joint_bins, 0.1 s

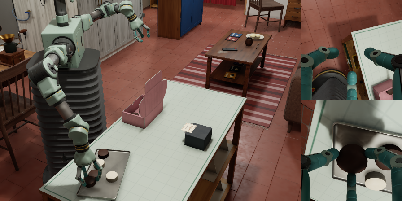R joints 4 103 -63 86 111 -29 -67, 216 -723 59, 10 -18 -98, 50 86 -10, 51, tips 0 -33 146, 29 16 146, -29 17 146. L joints 93 67 -75 127 -146 119 4, 472 346 334, 45 14 -88, 88 -25 41, 50, tips 0 33 147, 29 -17 147, -29 -16 147. Torso joints 412. Base. Camera 476 -1827 1097, 1 86 -50, 100 -2 -1

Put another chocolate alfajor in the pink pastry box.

132 129 129 141 93 121 166 65 128 128 128 128 128 128 128 128 128 128 128 128 128 128 128 128 90 128 128 128 128 128 128 128 128 128 129 128 128 128
